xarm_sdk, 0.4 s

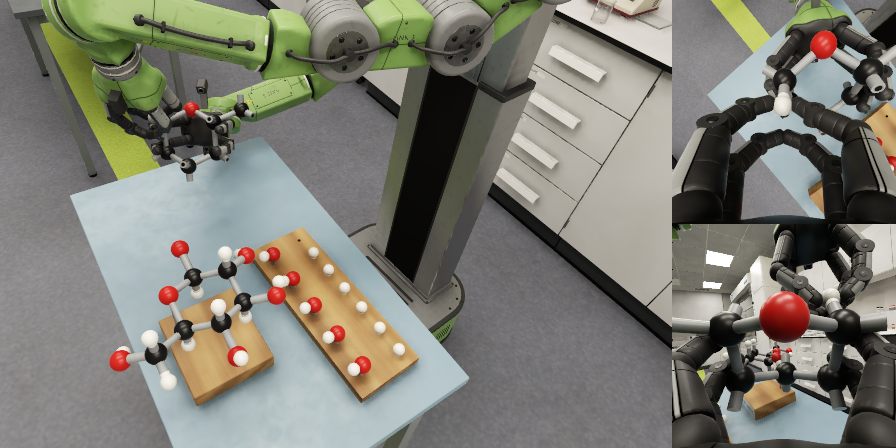R 539 -82 197, 60 68 42, 77 -63 -9, 93, tips 18 -57 146, 18 52 145, -18 53 146, -18 -51 146. L 589 -100 236, -23 -31 -92, -70 71 -6, 12, tips 18 13 145, 18 -16 146, -18 -5 142, -18 5 142. Base. Camera 781 573 716, -47 -50 -73, -78 62 8
right.set_servo_cartesian([538.8, -81.9, 197.2, -11.4, -64.5, -118.9])
right.set_gripper_position(628)
right.move_thumb(18.1, -56.7, 146.0)
right.move_index(18.4, 52.4, 145.2)
right.move_middle(-18.4, 53.5, 145.5)
right.move_ring(-18.4, -50.5, 145.9)
left.set_servo_cartesian([588.6, -99.9, 236.5, -176.1, -22.1, -136.8])
left.set_gripper_position(82)
left.move_thumb(17.9, 12.6, 144.7)
left.move_index(18.4, -15.5, 145.9)
left.move_middle(-18.4, -4.7, 142.2)
left.move_ring(-18.4, 4.7, 142.3)
base.move(0.0, 0.0, 0.0)

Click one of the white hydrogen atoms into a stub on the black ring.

right.set_servo_cartesian([542.5, -77.1, 203.9, -8.3, -65.3, -120.6])
right.set_gripper_position(524)
right.move_thumb(18.1, -21.7, 145.0)
right.move_index(18.4, 2.4, 137.3)
right.move_middle(-18.4, 2.4, 137.5)
right.move_ring(-18.4, -2.6, 137.9)
left.set_servo_cartesian([588.6, -98.3, 236.4, -176.6, -22.2, -136.9])
left.set_gripper_position(2)
left.move_thumb(18.4, -17.5, 126.1)
left.move_index(18.4, 28.3, 117.2)
left.move_middle(-18.4, 27.1, 118.8)
left.move_ring(-18.4, -27.2, 119.0)
